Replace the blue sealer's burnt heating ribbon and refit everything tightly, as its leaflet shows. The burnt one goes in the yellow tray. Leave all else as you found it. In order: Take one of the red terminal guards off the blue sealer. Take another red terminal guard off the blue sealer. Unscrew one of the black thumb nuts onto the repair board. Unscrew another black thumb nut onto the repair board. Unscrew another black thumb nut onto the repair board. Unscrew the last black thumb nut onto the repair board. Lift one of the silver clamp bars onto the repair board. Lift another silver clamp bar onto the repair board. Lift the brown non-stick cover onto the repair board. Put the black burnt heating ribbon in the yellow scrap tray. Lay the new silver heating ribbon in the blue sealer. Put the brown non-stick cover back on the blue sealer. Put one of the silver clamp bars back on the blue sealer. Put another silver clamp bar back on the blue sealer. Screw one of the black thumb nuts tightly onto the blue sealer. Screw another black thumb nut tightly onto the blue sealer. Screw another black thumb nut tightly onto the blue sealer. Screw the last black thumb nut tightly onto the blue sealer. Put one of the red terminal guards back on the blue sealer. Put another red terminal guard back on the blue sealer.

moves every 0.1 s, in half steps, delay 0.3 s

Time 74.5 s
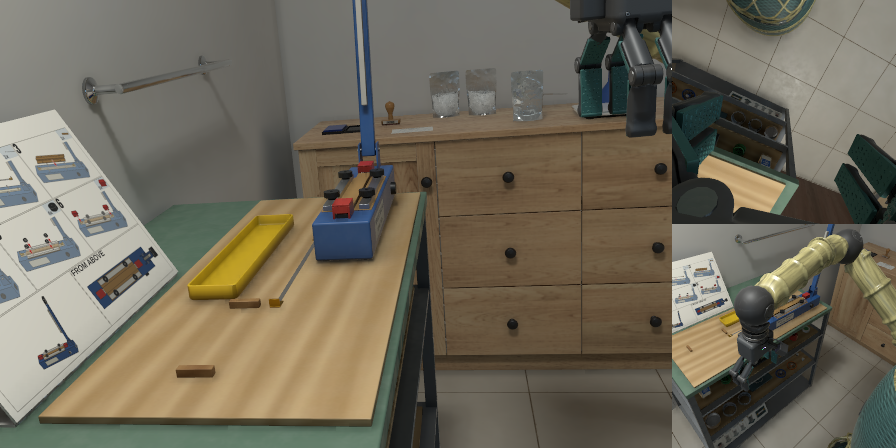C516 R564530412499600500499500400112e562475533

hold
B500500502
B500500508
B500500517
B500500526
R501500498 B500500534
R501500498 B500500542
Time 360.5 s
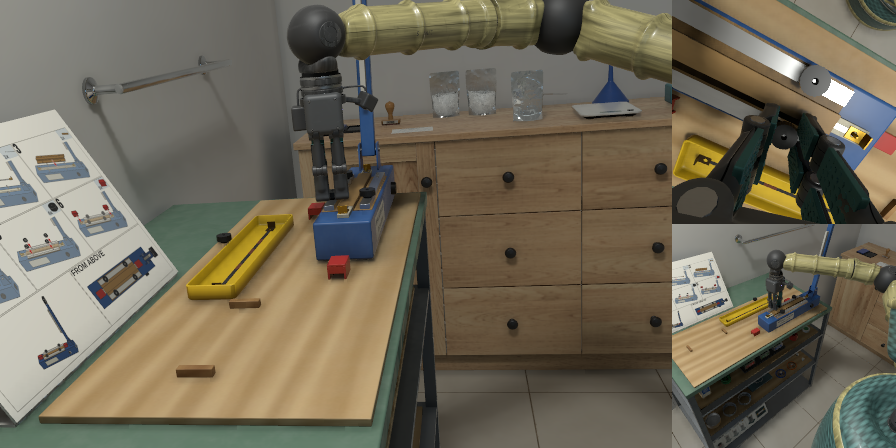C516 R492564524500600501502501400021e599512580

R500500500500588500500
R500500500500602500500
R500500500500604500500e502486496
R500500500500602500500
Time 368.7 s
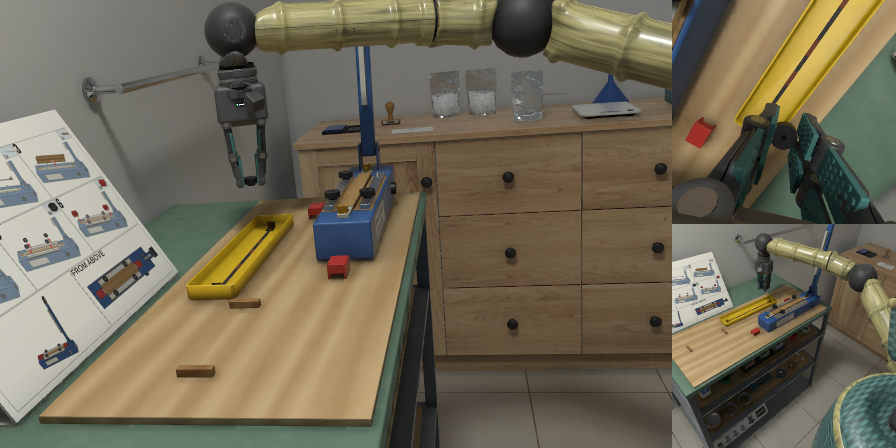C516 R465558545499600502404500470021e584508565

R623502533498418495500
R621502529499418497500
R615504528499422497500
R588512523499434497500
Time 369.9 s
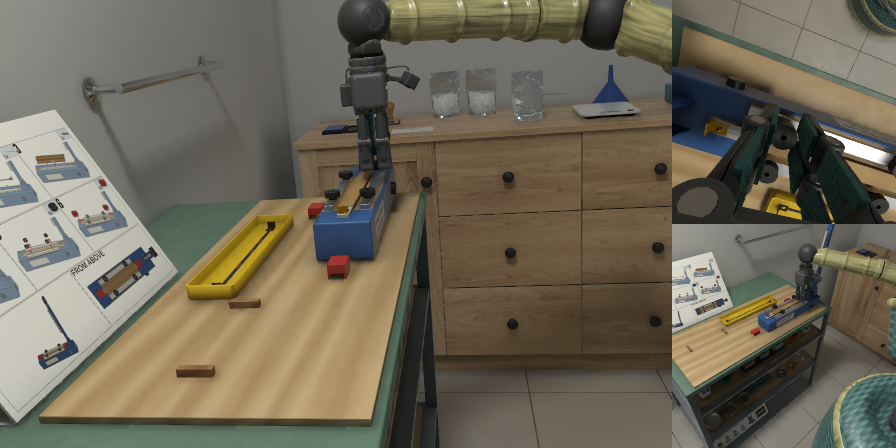C516 R512561557501600501488501401021e625513595

R500514500
R501514498500506500500
R501510498500542500500
R500504500500580500500
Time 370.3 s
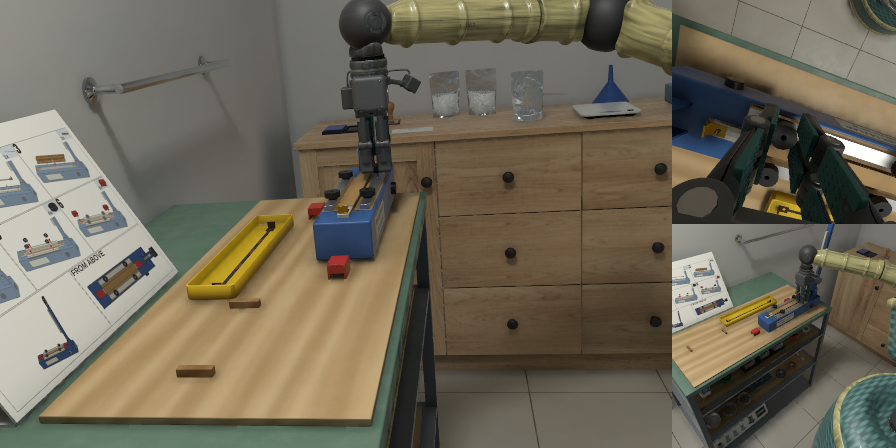C516 R512562557500600501488501401021e626514595

R500504500500598500500
R500504500500604500500
R500504500500604500500e501492498
R500504500500602500500
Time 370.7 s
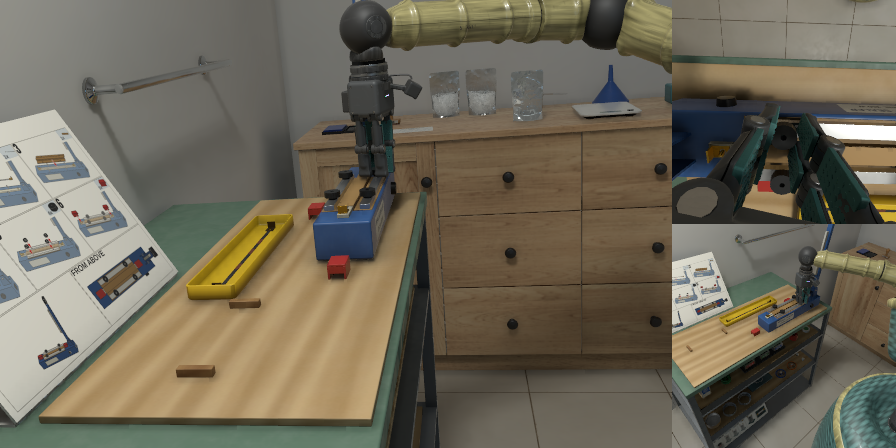C516 R512564557500600501441500419021e626512595

R500504500500602500500
R500504500500602500500
R500504500500602500500
R500504500500604500500e504490497
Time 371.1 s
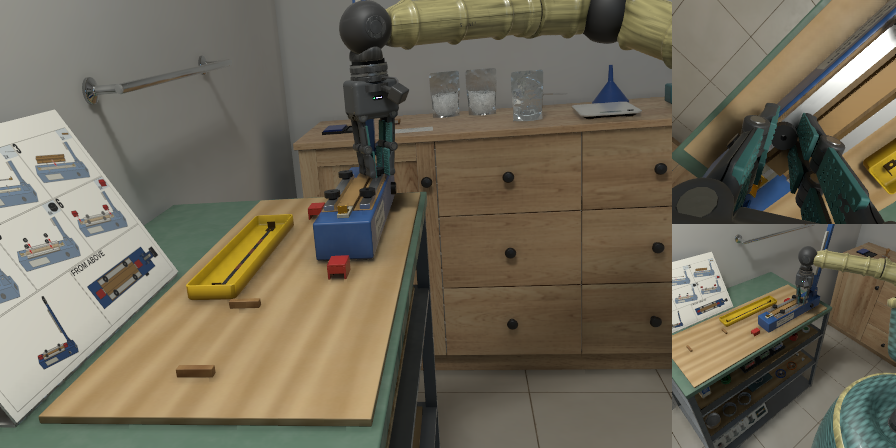C516 R512564557500600501401500484021e626509594

R500504500500604500500
R502504501500602500500
R503504499500602500500
R503504499500604500500
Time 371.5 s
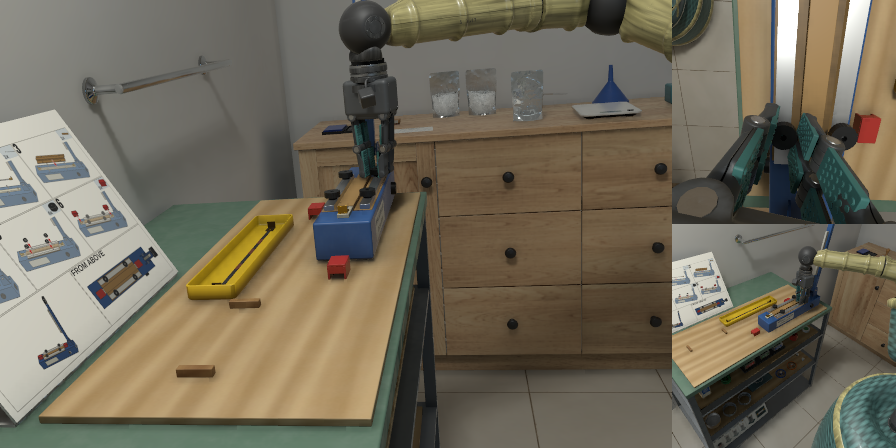C516 R512564557500600500419500558021e627505593

R503504499500604500500
R501504498501602498500e501484494
R501504498501602498500
R501504498500602500500
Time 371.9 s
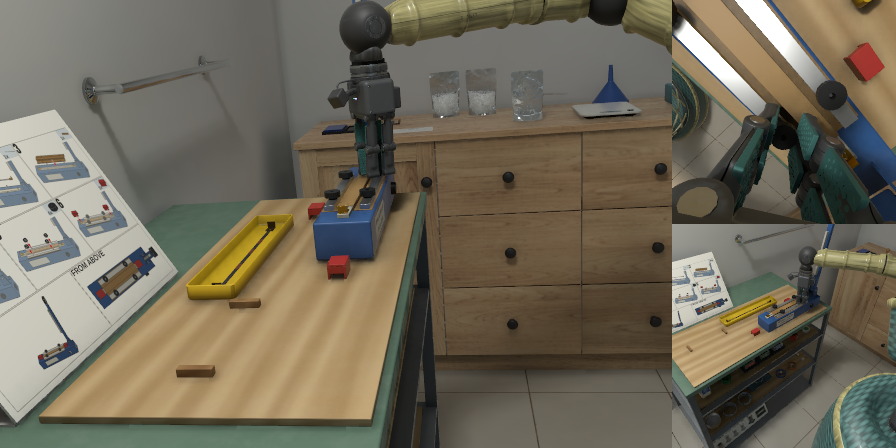C516 R512564557500600500473500596021e627502592

R503504499500602500500
R503504499500602500500
R501504498500602500500e500482491
R501504498500604500500
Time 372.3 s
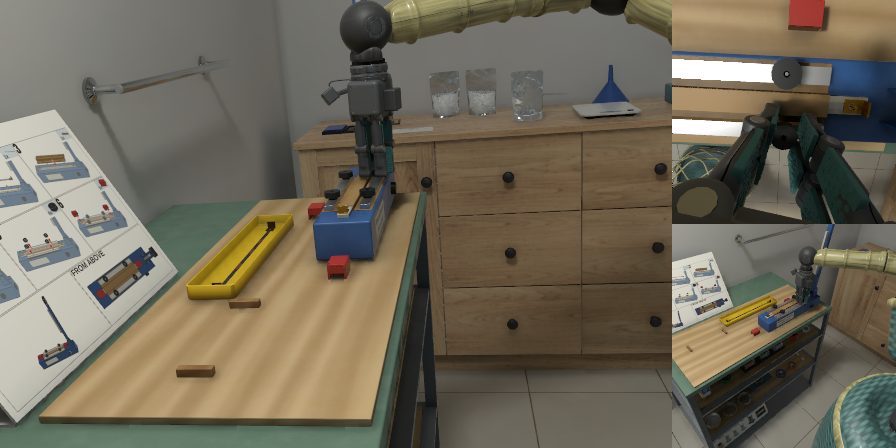C516 R512564557499600501549500587021e627497590

R501504498500604500500
R501504498500602500500
R501504498498602499500
R501504498498602499500e499476486
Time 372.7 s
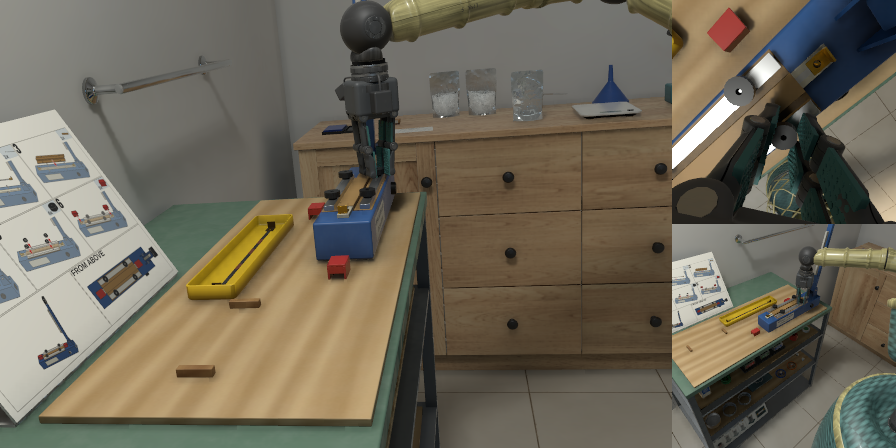C516 R512564557499600501596500528021e628492588

R501504498501594498510
R501504498501560498500
R498500499500518500500
R500498500500464500500
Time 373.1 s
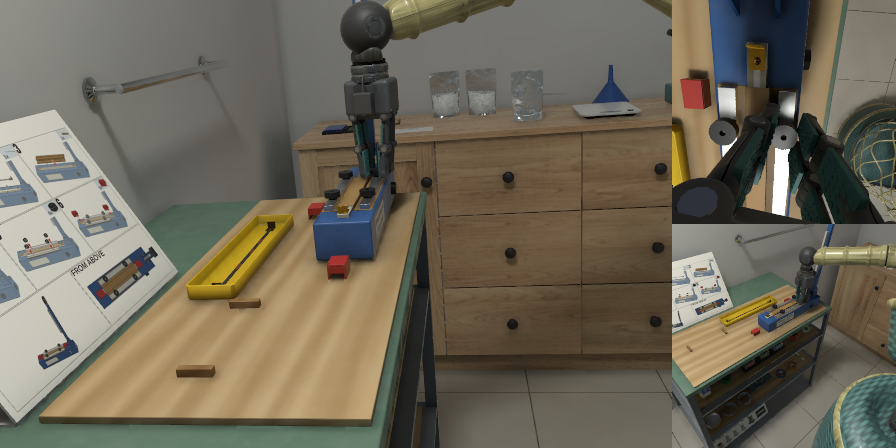C516 R512564557500600501584501446026e628485583

R500498500500420500500
R500500500500402500500
R498500499500400500500e501534519
R501500498500398500500
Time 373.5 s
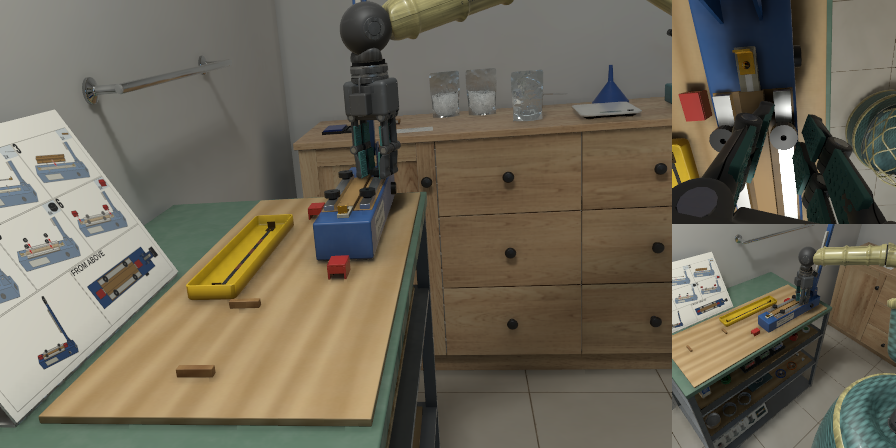C516 R512564557500600501594500465031e628486584

R501500498500398500500
R501498498500400500500
R499498497500398500500
R498500499500398500500
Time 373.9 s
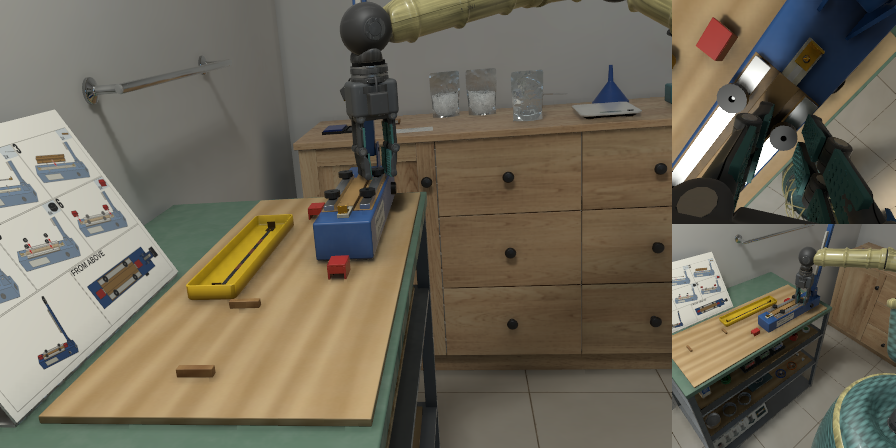C516 R512564557500600501591500540031e628493588

R500500500500398500500
R500500500500398500500
R501500498500400500500e498528512
R501500498500398500500
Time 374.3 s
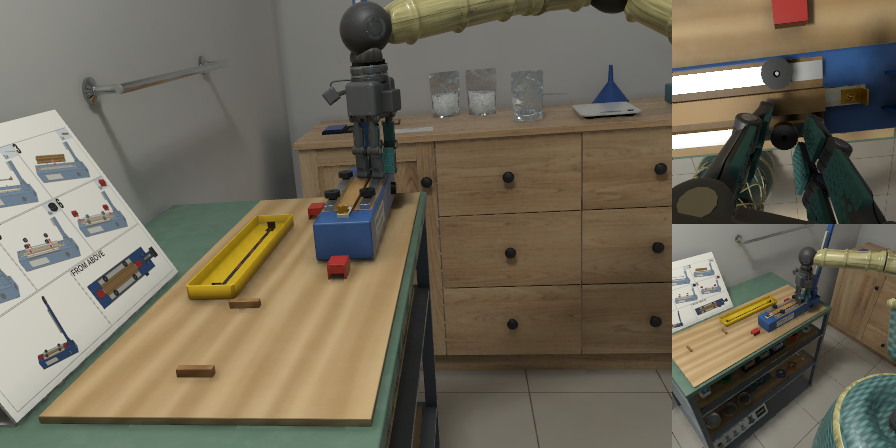C516 R512564557500600501545499589031e627496589

R500500500500398500500
R500498500500398500500
R499500497500398500500
R498500499500398500500
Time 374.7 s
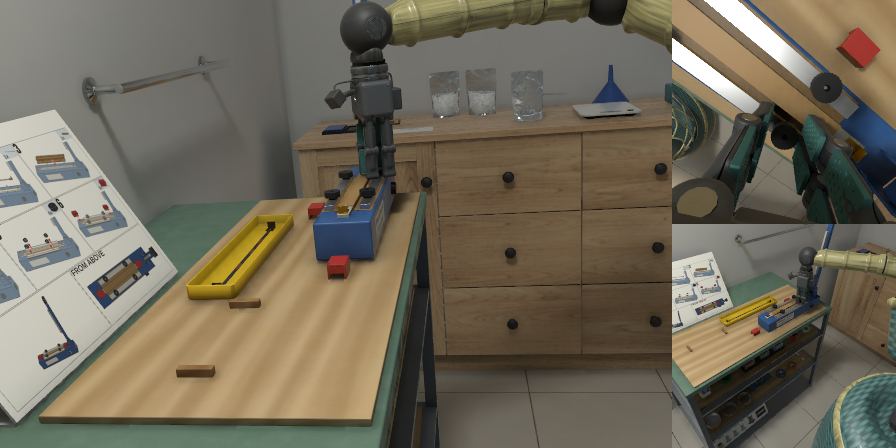C516 R512564557500600501469499595031e627502592

R500500500500398500500
R501500498500398500500e497520505
R501498498500400500500
R498498499500400500500
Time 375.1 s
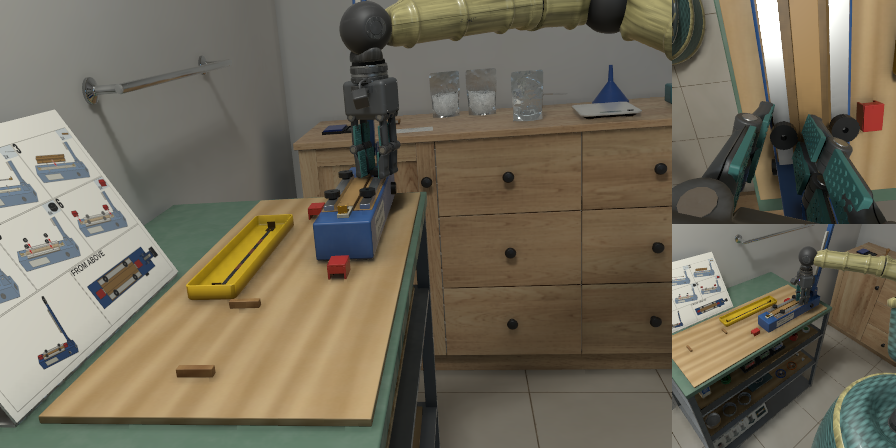C516 R512564557500600500407500537031e627506593

R499500497500398500500
R501500498502398501500e497520505
R500500500502398501500
R500500500500398500500
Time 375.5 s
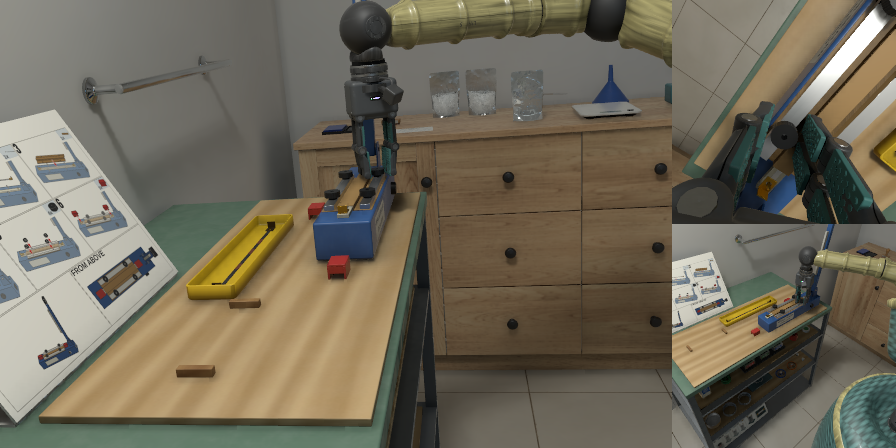C516 R512564557500600500408500462031e626510594

R498498499500400500500
R501498498501406498481
R501500498501440498500
R498500499500484500500
